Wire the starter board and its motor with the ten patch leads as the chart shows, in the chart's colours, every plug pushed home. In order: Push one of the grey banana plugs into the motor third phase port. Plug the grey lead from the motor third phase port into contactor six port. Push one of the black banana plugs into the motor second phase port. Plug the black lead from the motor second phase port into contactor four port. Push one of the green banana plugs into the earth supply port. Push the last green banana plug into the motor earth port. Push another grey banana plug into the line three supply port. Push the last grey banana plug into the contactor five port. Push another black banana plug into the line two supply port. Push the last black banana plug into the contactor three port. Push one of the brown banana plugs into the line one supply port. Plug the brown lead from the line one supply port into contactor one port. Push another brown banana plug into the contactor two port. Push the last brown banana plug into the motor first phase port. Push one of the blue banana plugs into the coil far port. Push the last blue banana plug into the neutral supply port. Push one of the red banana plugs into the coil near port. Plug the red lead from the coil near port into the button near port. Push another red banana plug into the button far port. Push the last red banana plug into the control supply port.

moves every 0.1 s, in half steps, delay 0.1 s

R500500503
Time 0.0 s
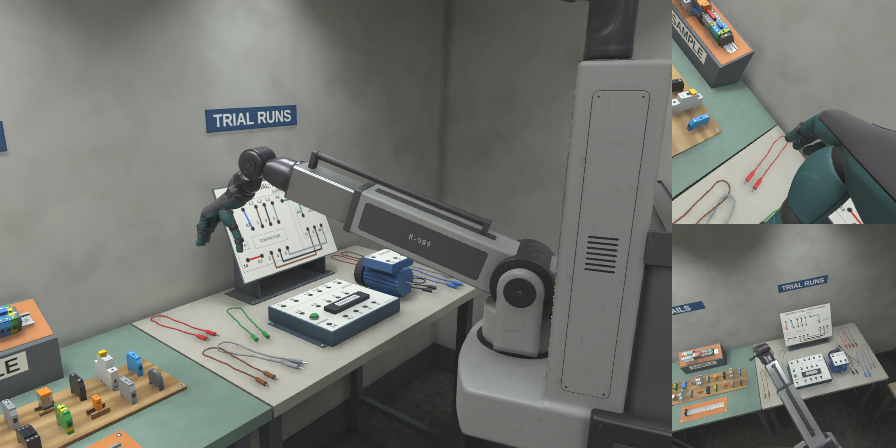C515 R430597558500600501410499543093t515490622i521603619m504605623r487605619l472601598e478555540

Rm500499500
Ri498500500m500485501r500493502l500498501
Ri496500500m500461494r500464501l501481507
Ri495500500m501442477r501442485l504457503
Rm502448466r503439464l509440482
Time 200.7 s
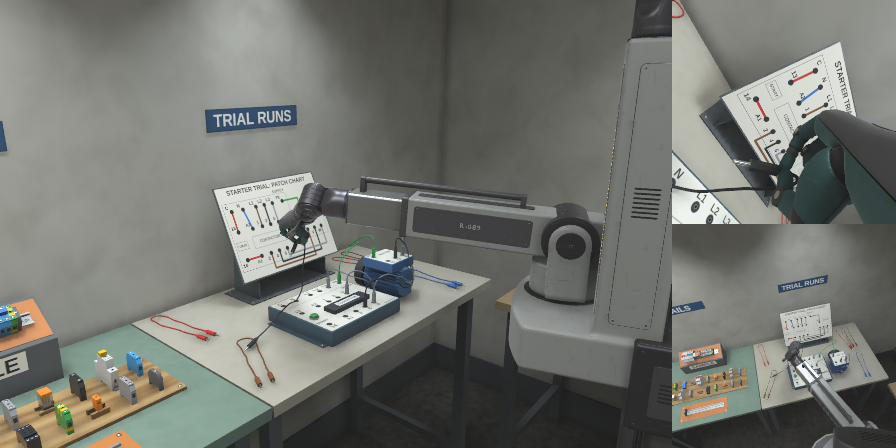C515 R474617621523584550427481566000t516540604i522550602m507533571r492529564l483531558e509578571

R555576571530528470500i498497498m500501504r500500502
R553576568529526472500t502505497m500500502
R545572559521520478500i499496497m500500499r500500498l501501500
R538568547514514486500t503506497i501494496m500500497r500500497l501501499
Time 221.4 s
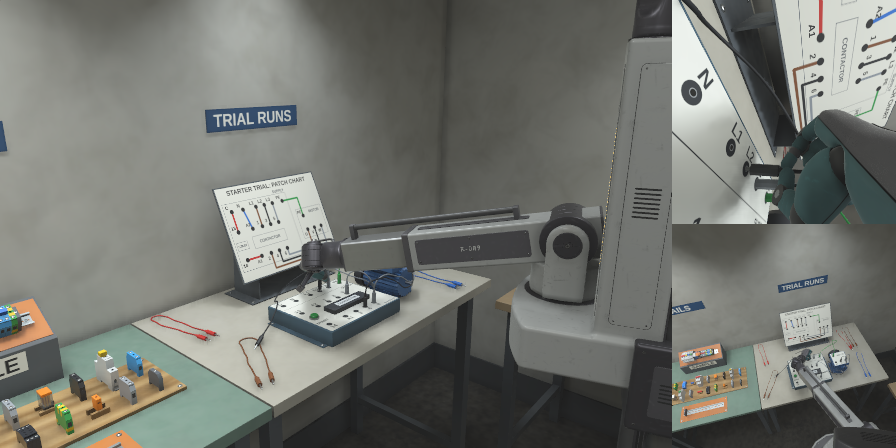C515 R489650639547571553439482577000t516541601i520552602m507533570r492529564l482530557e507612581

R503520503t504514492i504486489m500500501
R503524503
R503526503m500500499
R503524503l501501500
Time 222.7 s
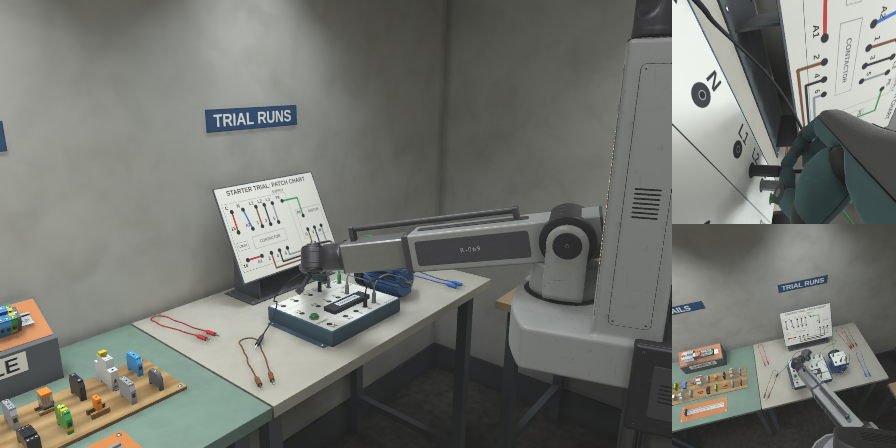C515 R488651638547571553439482577000t516541602i520554602m507533574r492529568l483530561e506614581

R501498504t501486502i498512502m499504511
Ri499504501m499504508r499502504l500501506
R498498501t500497501m500503506r500501502l500501502
R497496500t500501500r500500501l500500501
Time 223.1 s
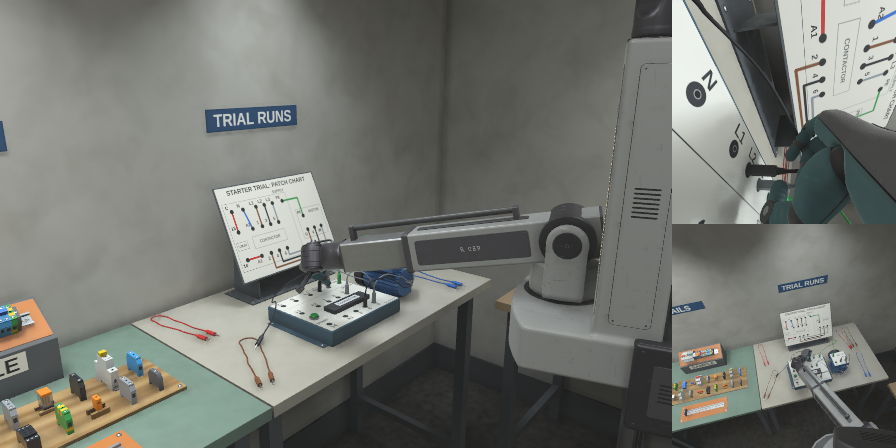C515 R488650638547570553439482577011t518526604i518567605m506536587r491531578l482532570e506613581

R496488498t500502500
R493480495m500501501
R491472492t500501500m500500499l501500501
R487466484t500501500i501498500m500499497
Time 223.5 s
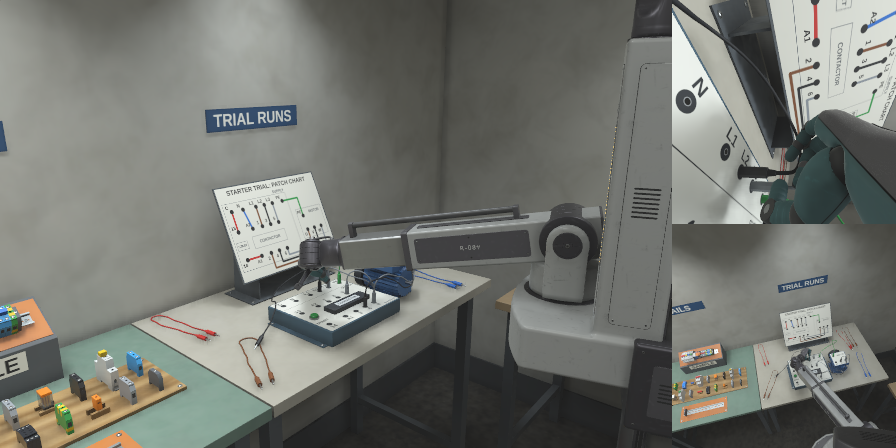C515 R487647637547570553439482577010t518528604i518567605m506538590r491531578l481532570e506611580

R479462471497498500500t500505500i501496499
R469462455494494502500t500502500i500499500m500499498
R462478433484484505500t500504498i500495498m500499497r500500498l501500499
R454494414472474510500t500499500i500499500m500499499r500500499l500501500
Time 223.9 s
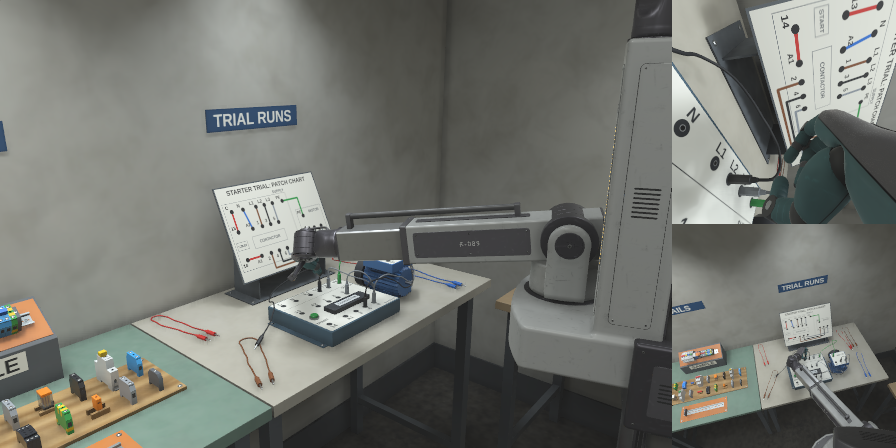C515 R482639629544573552437484576005t518531604i518564605m506537587r491531579l482532571e503603576

R452506405464468513500t500502500i500499500
R449514402463464515500t500504499i501494498m500499499r500499498l500500499
R450520404460464514500t500500501i500499500m500500501r500499500l500500501
R450524404460464514500t500500501i500501500r500500501
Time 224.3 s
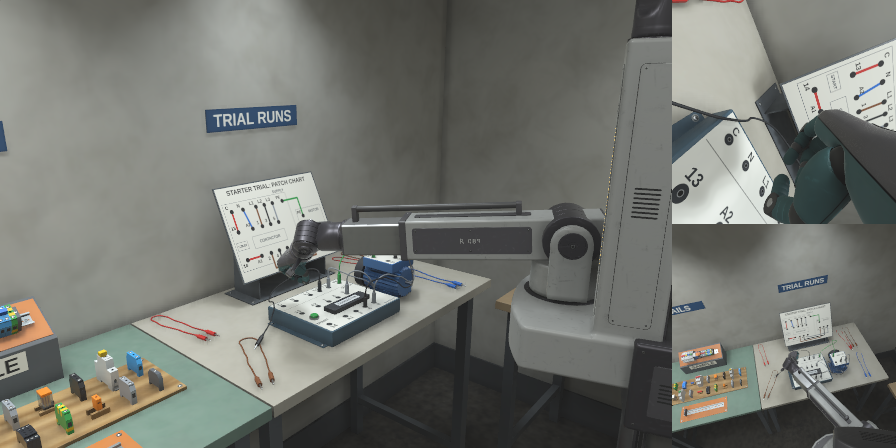C515 R471641608526588541421495561000t518534603i519560604m506536586r491531577l482532569e505596566

R451528408461464516500t500499501m500501501r500500501
R455530416463466515500
R461534426469472512500r500500499l501500500
R468538441475480510500
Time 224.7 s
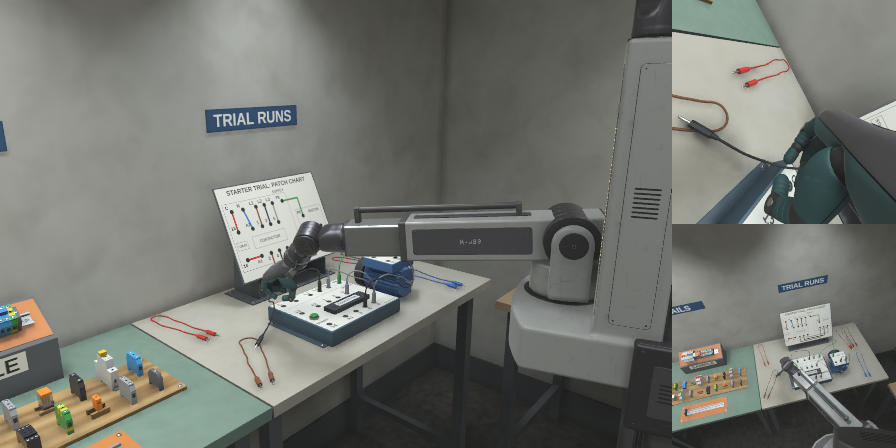C515 R460648588509597521408500540001t518533604i518562604m506536587r491531579l481532571e507596563

R480544462484488505500
R488546482
R495530494
hold
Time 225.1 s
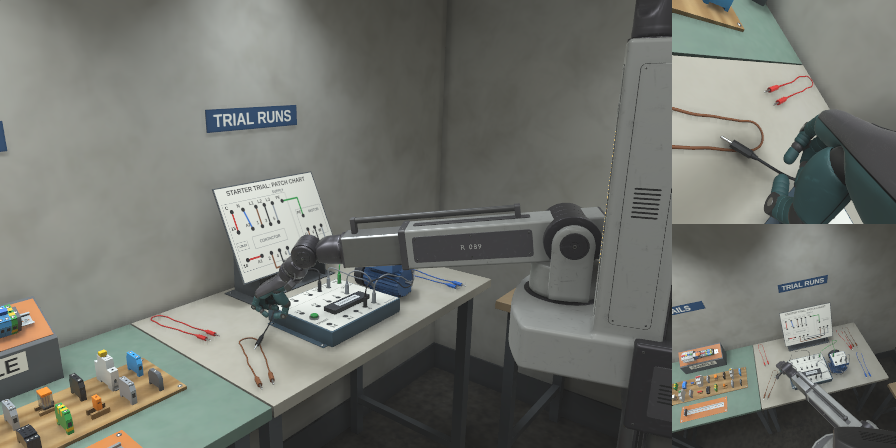C515 R456657580505599513406501533001t518533604i518563604m506537587r491531578l482532570e505603562

hold
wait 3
R500502503
hold
R500500503
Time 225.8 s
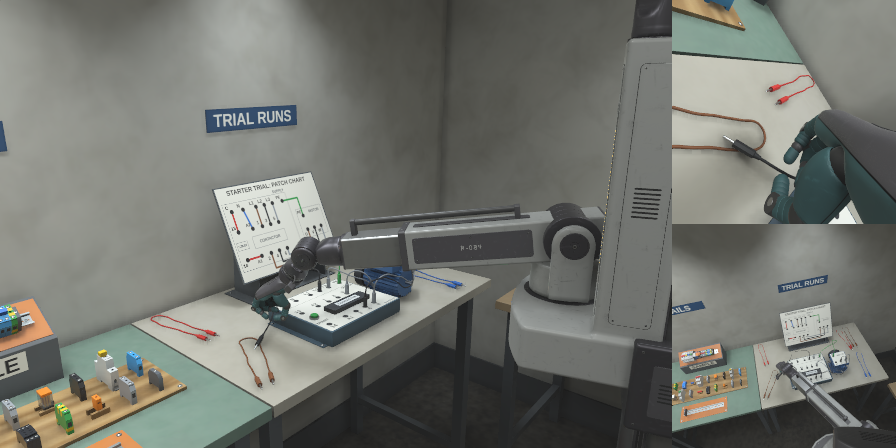C515 R456657580505599512406500533001t518533604i518563604m506537587r491531578l482532570e505604561

hold
hold
R492510499
R485520494498498501500
R481522492
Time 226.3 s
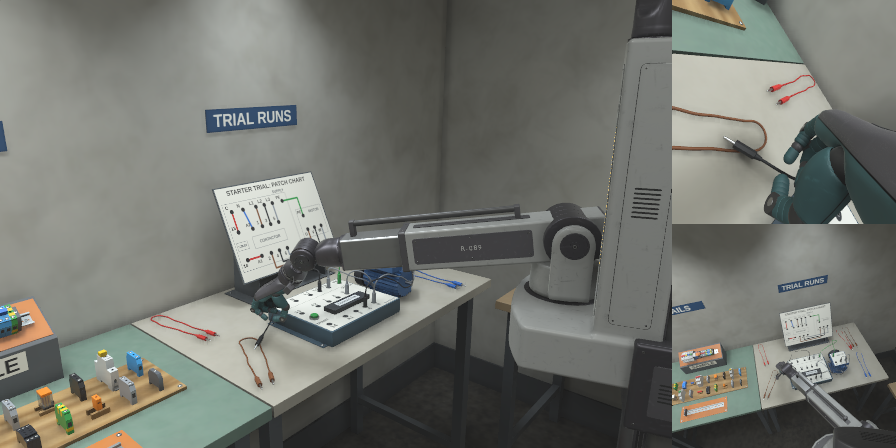C515 R455658580505599512405500533001t518533604i518563604m506537587r491531578l482532570e504604561

R482522494
R482522494498498501500
R482522494
R487522497
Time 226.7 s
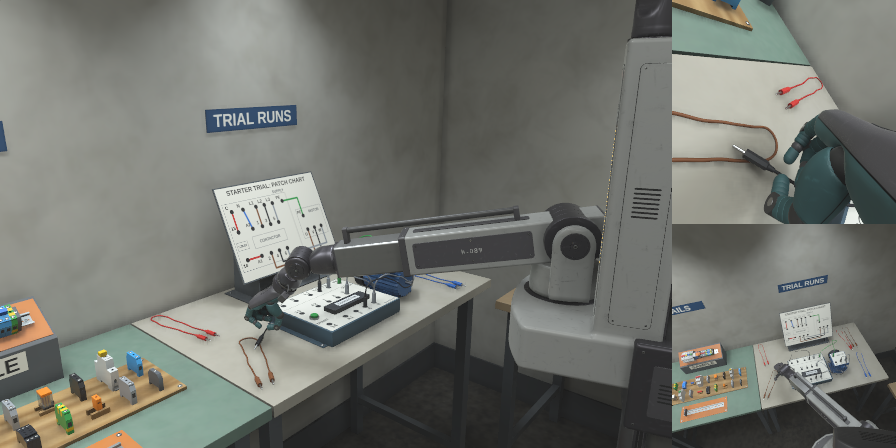C515 R451663578504599511405500531001t518533604i518563604m506537587r491531578l482532570e501609561

R494522502
R499520506
R501516507
R502512506
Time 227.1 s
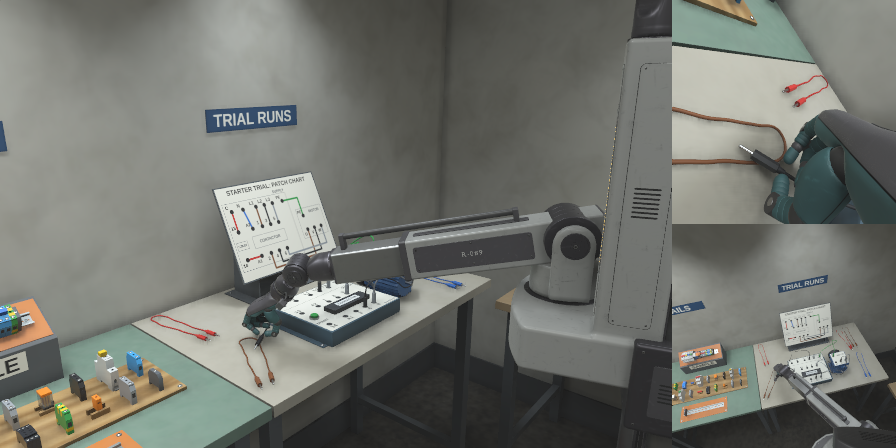C515 R450668578504599511405500531001t518533604i518563604m506537587r491531578l482532570e499613561

R501510504
hold
hold
Rt500502500i500499500
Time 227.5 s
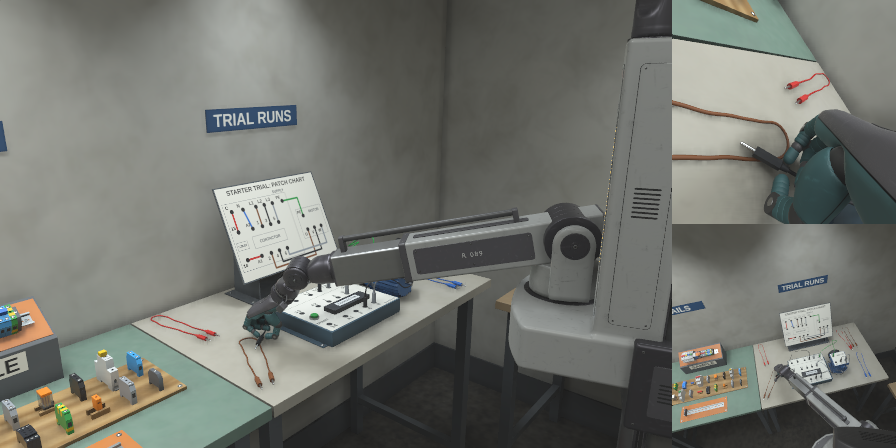C515 R450669578503599511405500531001t518533604i518563604m506537587r491531578l482532570e499614561

Rt500505500i501496500
hold
Ri501495499
Rt500502500i500495499
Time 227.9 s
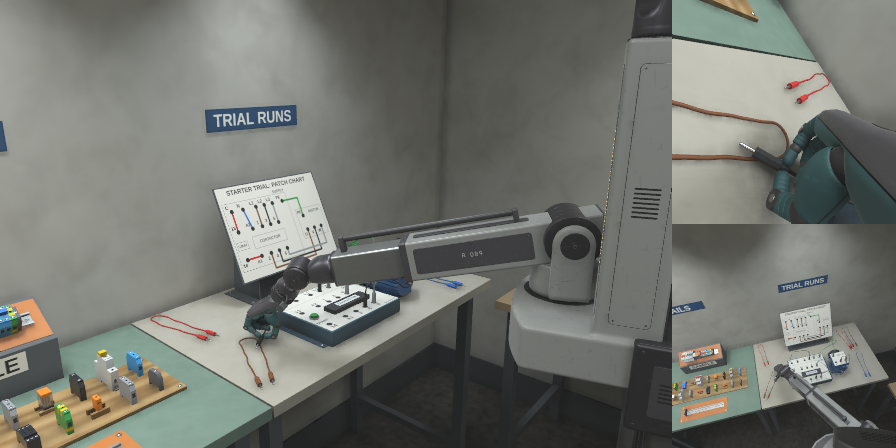C515 R450669578503599511405500531000t518537604i519560604m506537587r491531578l482532570e499614561

Ri500495499
Rt500502500i501495499
Rt500502500i501495498
Rt500503500i501495498
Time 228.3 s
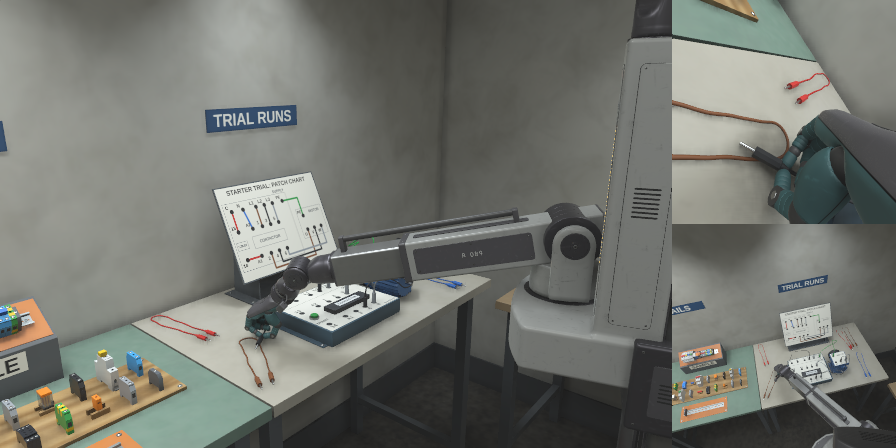C515 R450669578503599511405500531000t518539604i520555604m506537587r491531578l482532570e499614561

Rt500501499i500498498
Rt500502498i501496497m500499499r500500499
Rt500504497i501494495m500498496r500499496l501499497
Rt500503498i501495496l502499496
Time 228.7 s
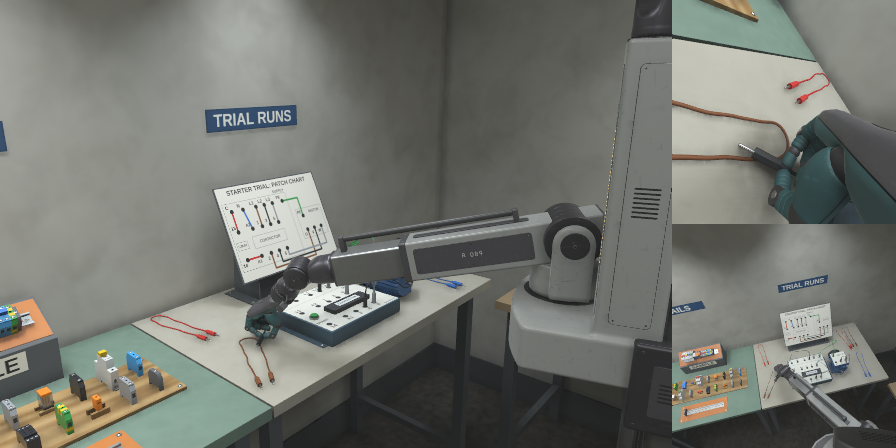C515 R450669578503599511405500531000t518539604i520554604m506536586r491531578l482532570e499614561

R500494503t500502499i500496497m500498496r500499496
R500488503m500498496r500499496l501499496
R501480502m500498496r500499496l501500497
R501476502m500499496r500499496
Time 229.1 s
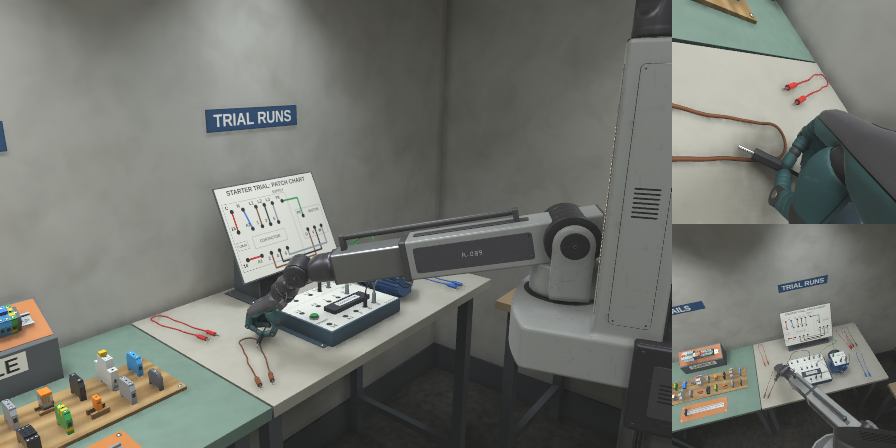C515 R450668579504599511405500531000t518539603i520554603m507534582r492530574l483531566e499613561

R498472501r500499496l501501498
R498474501m500500498r500500497
R500484503m500500498r500500497
R500494503
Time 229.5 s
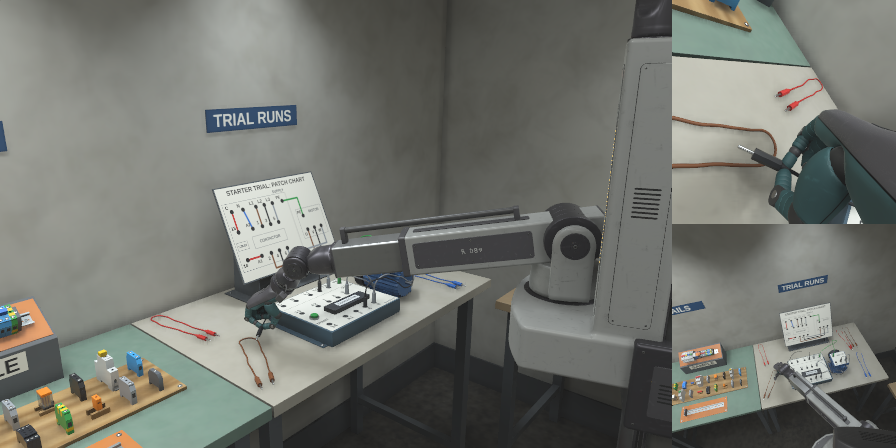C515 R450662578504599511405500531000t518539603i520554603m507533578r492529570l483531562e500609561

hold
hold
R508476509
R521454519504502499500
R543448537513510494500
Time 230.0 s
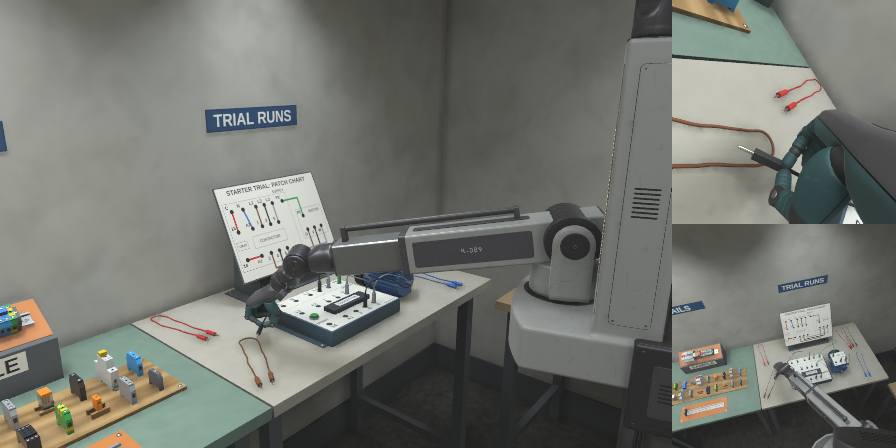C515 R450660579503599511405500531000t518539603i520554603m507533577r492529570l483531562e500607562

R562456555521516488500r500500498
R575462568530522483500
R580466574536526481500t500503498i501495497m500500498r500500497
R584470579539528481500t500504498m500500497r500500496l500500499
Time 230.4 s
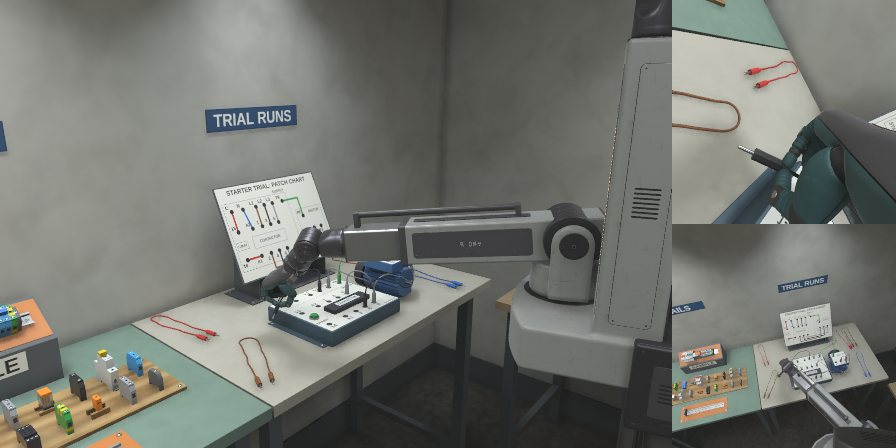C515 R463650590512596525409501541000t518539603i520554603m507533577r492529569l483531561e508599562

R585474580538526480500t500505498m500499496l500500498
R587476579539526479500i501494496m500499496r500499496l501500497
R585478580539528479500t500506497r500500496
R584482579539528481500m500500497
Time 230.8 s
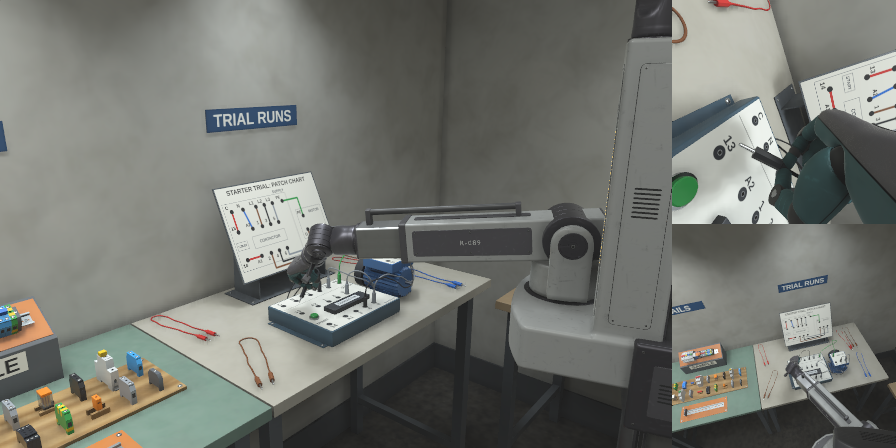C515 R482644607531584545419499558000t518540603i520553603m507532573r492529567l483531559e515598563

R583488577536526481500l500500499
R575496571530520483500r499500498
R562504561523516487500i501494496
R545522543514510491500
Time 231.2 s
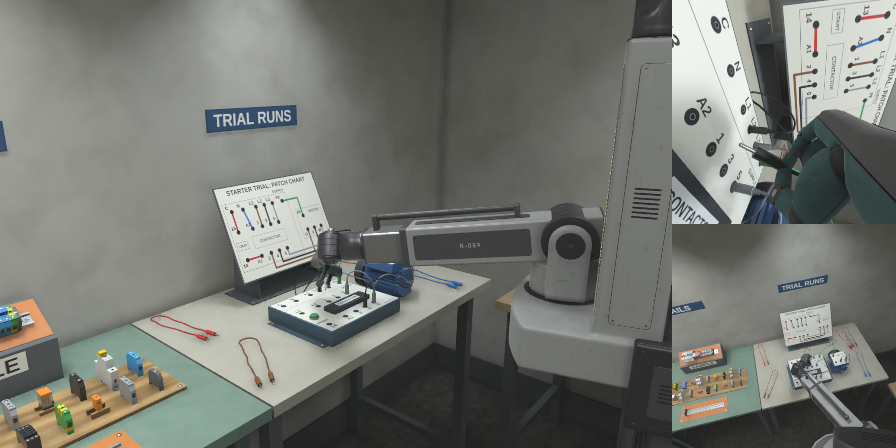C515 R500640624550566557430492571000t518540603i520553603m507532570r492529564l483531557e520603568

R526534525
R512526511t500505498
R503510503502500499500t500503499i501496498l501500501
Rt500502499i501497498m500500503r500501500l501500503
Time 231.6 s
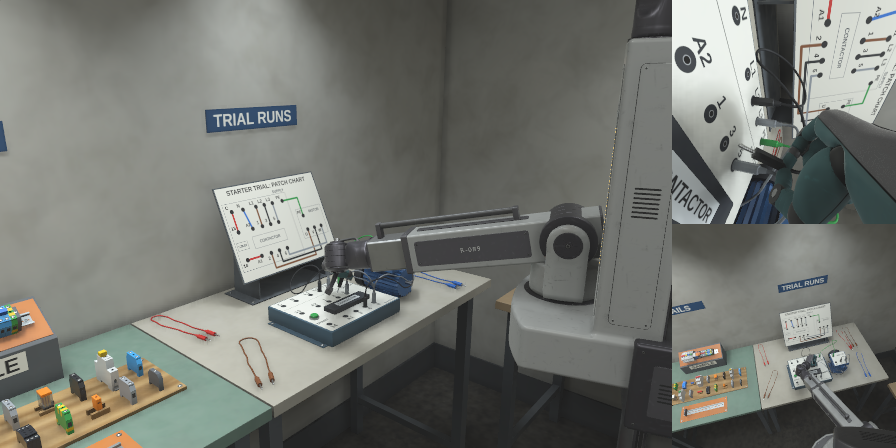C515 R507644630555561558433490573000t518540603i520552603m507532570r492529564l483531557e523609572

R498500501m500500504r500501502l501500504
Rm500501505l501500504
Rr500500502l501500504
R500502503
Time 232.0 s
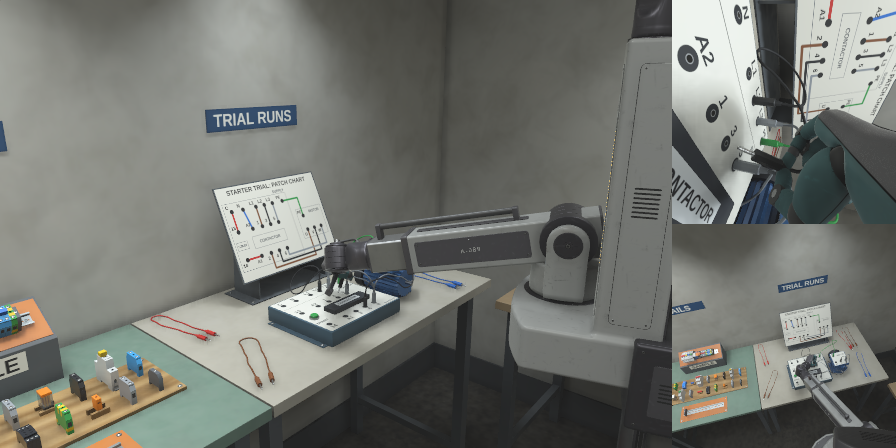C515 R507645630555560558433490573000t518540603i520553603m507533574r492530567l483531559e523610572

R502506506502502506500m500500501
R505512509504504512500m500500501
R506514511503504513500
R505512509503504513500
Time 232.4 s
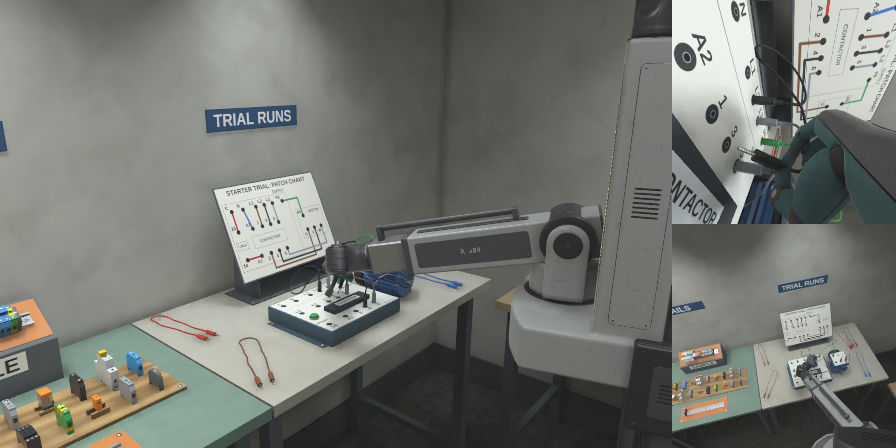C515 R508646631553561559434486574000t518540603i520553603m507533576r492529569l483531561e524611572

R503508507
hold
hold
hold
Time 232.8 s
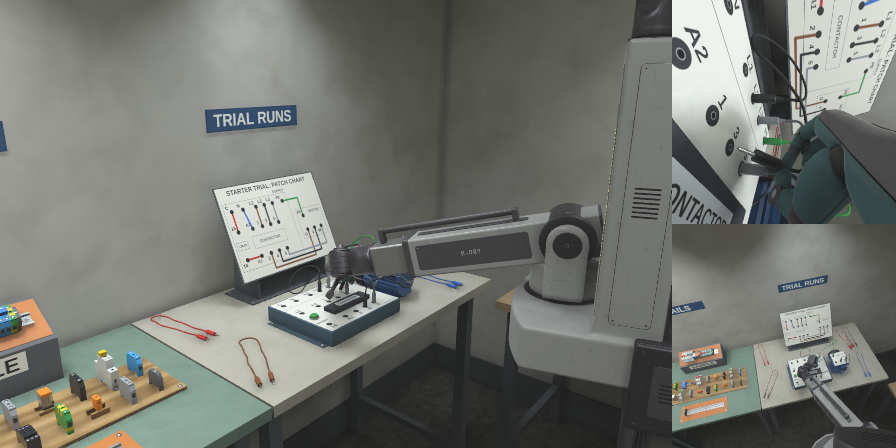C515 R508648632550563559437481575000t518540603i520553603m507533576r492529569l483531561e525613573

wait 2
R501500504503502500500
R502502506504502502500
R503504503504502502500
R503506503
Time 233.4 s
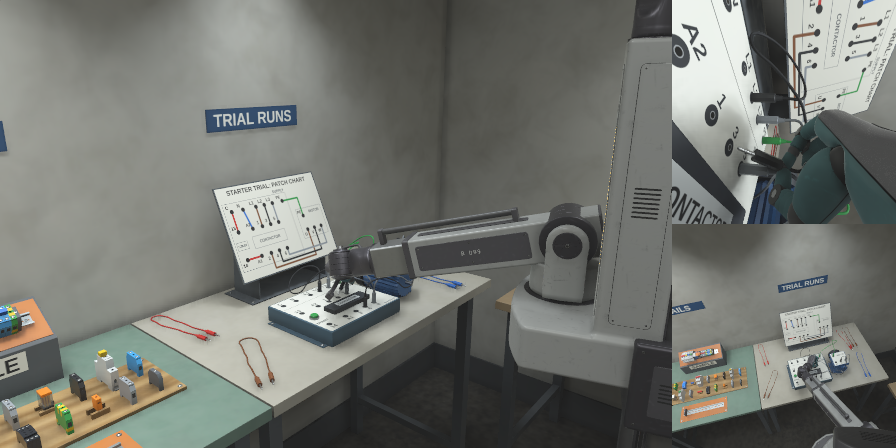C515 R509648632550563559437479575000t518540603i521552603m507533576r492529569l483531561e525614573

R500508503
R500508503
R498508501t500503499i500496498
R497506500t500504498i500496497m500500499r499500498l501500500
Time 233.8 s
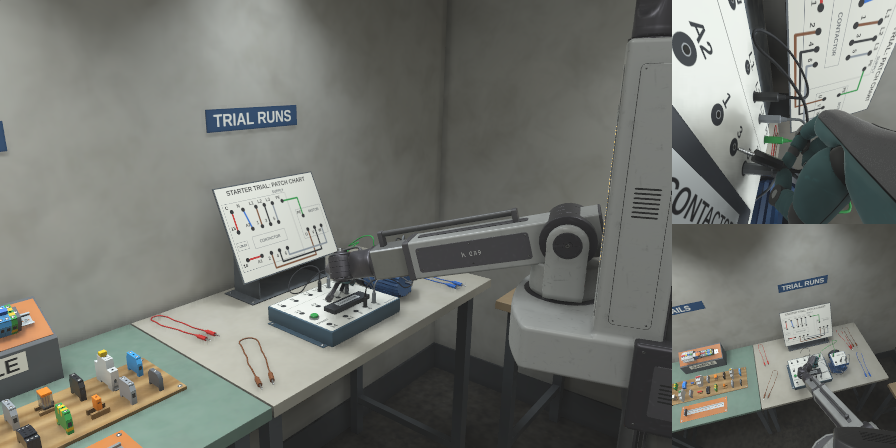C515 R509649632551562560438479575000t518540603i520552602m507533576r492529569l483531561e525615572

R495502497497500503500t500505498i500495497m500500497r499500496l501500498
R491496492494500505500m500499496
R488492489492500506500i501495497m500499496r500500496l500500498
R488492489492500506500t500502499i501497498m500500498
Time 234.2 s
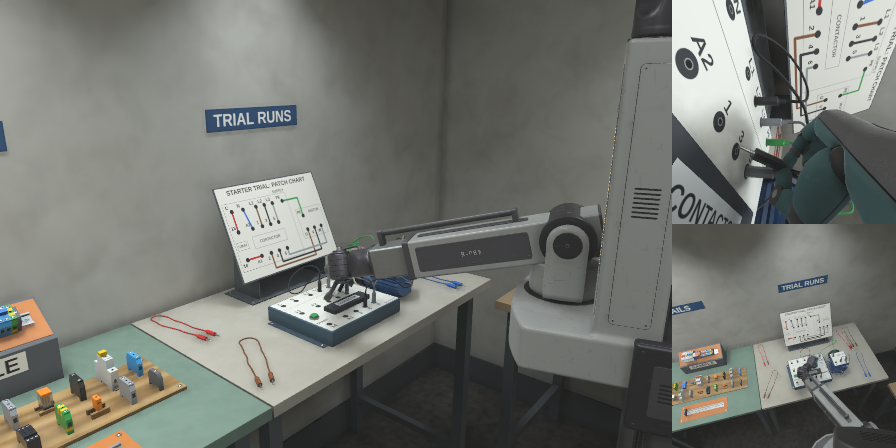C515 R507649631549565558438479576000t518540603i520553603m507533573r492529566l483531559e525614572

R487496487492500506500m500500501r500500499l501500502
R487498487492500506500m500500503r500500501l501500503
R487500487492500506500m500500504r500500502
R488504489492500506500l501500503
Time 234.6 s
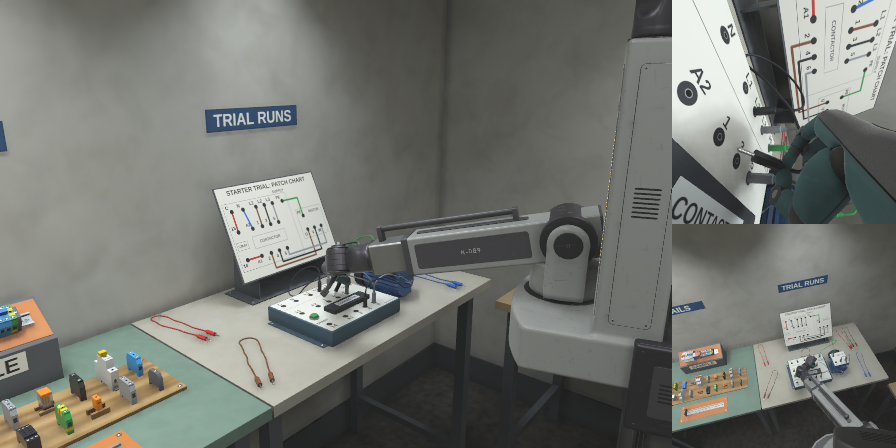C515 R505648627546571554439481577000t518540603i520553603m507533574r492529567l483531559e524611571

R493508495
R498510501
R501510504r499500500
hold
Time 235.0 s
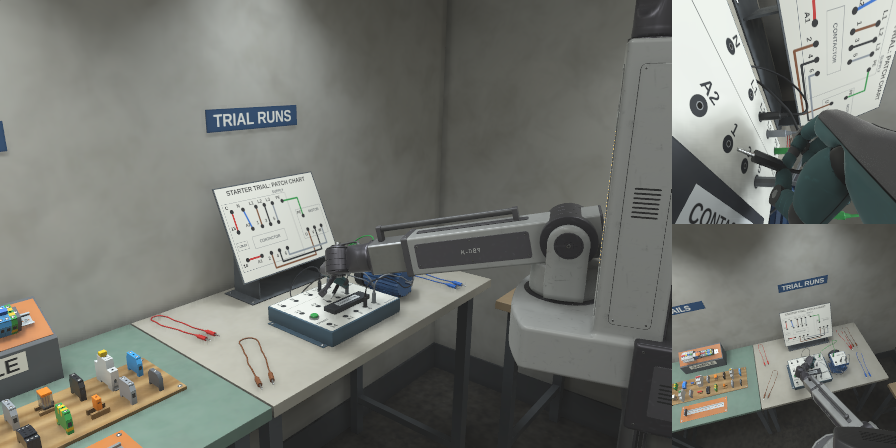C515 R504650626544573552440481578000t518540603i520553603m507533576r492529568l483531561e523611570

R498502501
R497500500
hold
hold
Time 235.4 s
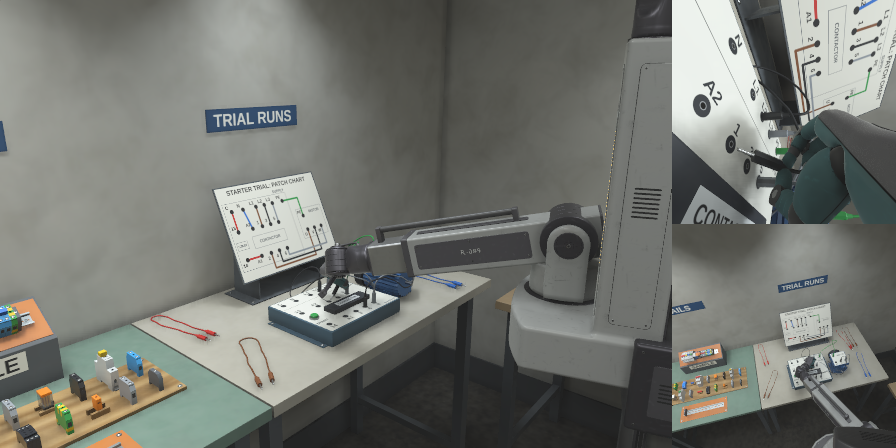C515 R503650626544573552440481578000t518540603i520553603m507533576r492529569l483531561e523611570

hold
R506488508507502492500
R514480517513504487500
R519484523516504485500
R520494525516504485500
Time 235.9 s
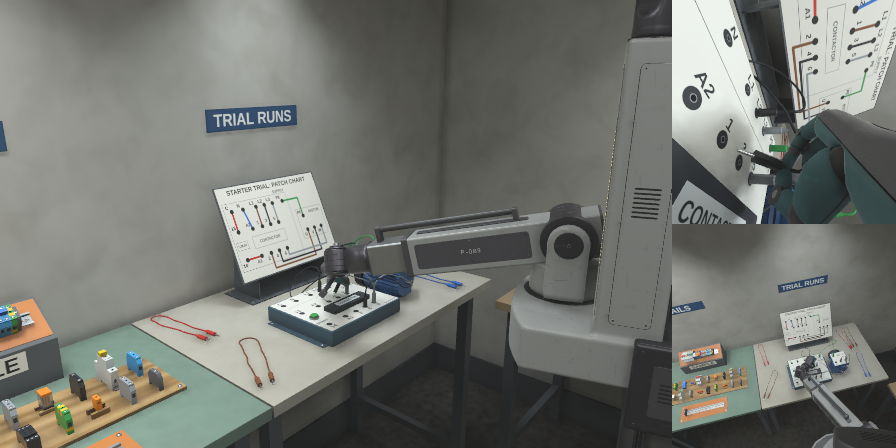C515 R505648628548568555440481578000t518540603i520553603m507533576r492529569l483531561e522611570

R513498516511504488500
hold
hold
hold
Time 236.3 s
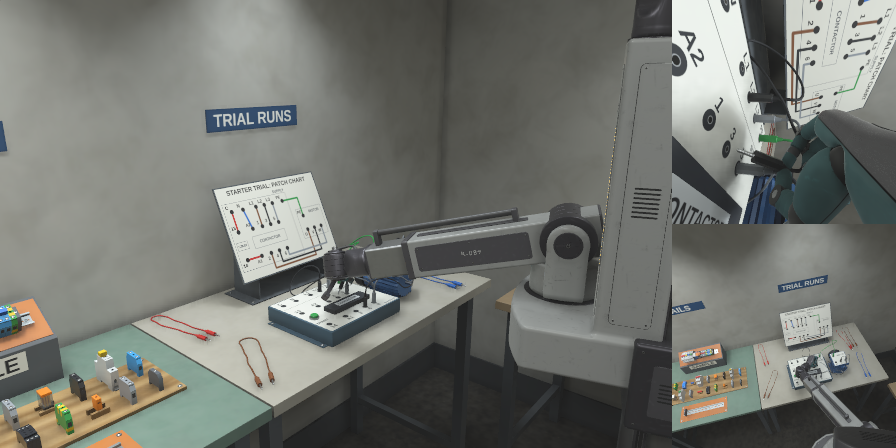C515 R508647631555560558440479577000t518540603i520553603m507533576r492529569l483531561e522614571

hold
R503506503498500504500
R504512505496502508500
R504512505
R501510502
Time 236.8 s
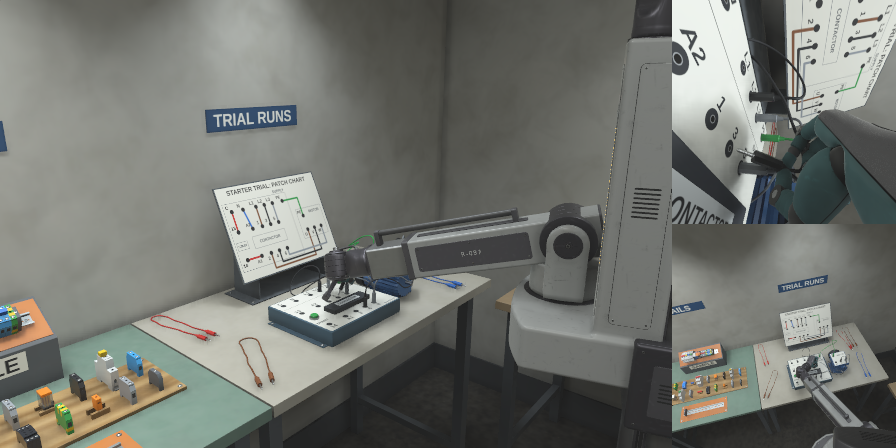C515 R509648631553562557441478578000t518540603i520553603m507533576r492529569l483531561e523614572

R500508500
R498508501
R498508501
R497506500498500501500
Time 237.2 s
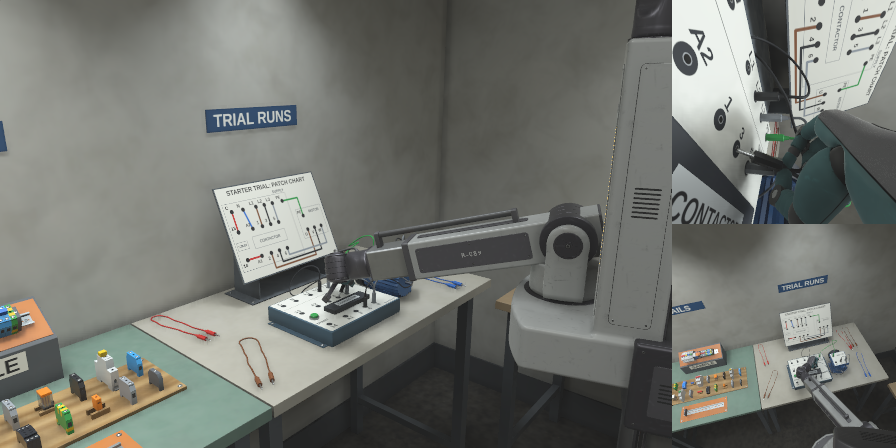C515 R509650631553563557442478578000t518540603i520553603m507533576r492529569l483531561e523616572

R495500497497500503500
R492496493495500504500
R490494490494500505500t500503499i500496498r500500498
R487494490494500505500
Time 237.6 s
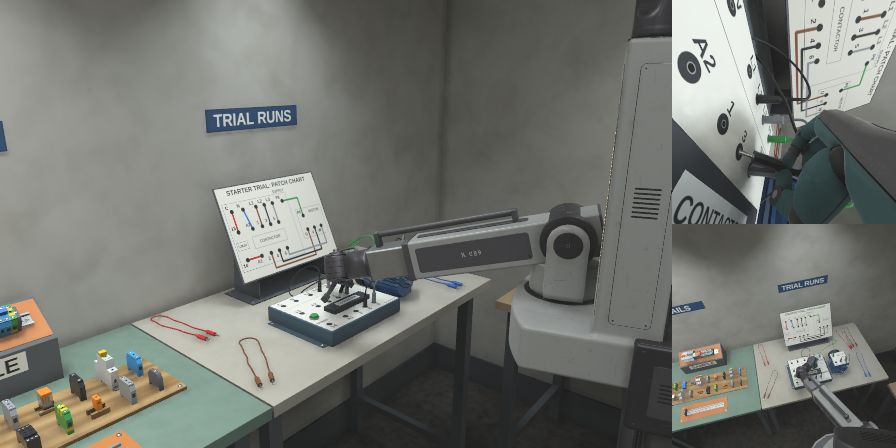C515 R508650630552565556442479579000t517540603i520553603m507533576r492529569l483531561e522615572

R486496489494500505500r500500499
R487500487494500505500t501503499
R488504489492500506500
R488508492494500505500i501496497r500500498
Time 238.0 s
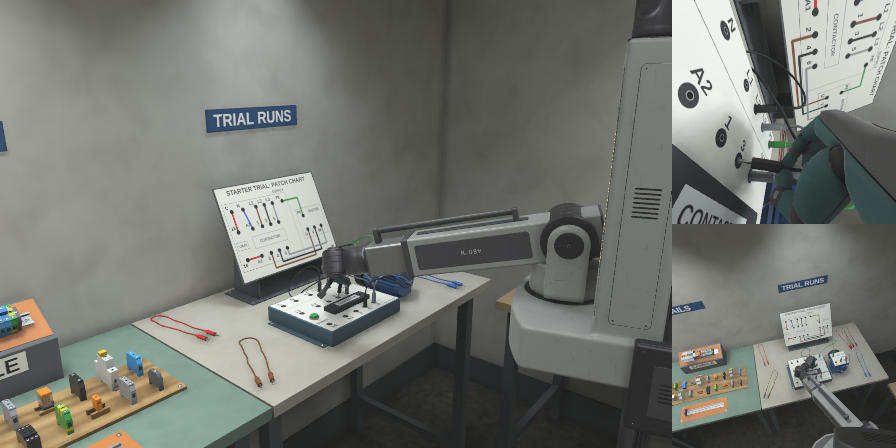C515 R505649627549569553443480580000t516540603i520553603m507533576r492529569l483531561e521612570

R492512496497500503500t502504498i501495497m500500498r500500497l501500499
R498516501t502505498i501495497m500500497r500500496l501500498
R501512504t502506497m500500497l501500498
R501510504i501494496m500500497r500500496l501501498
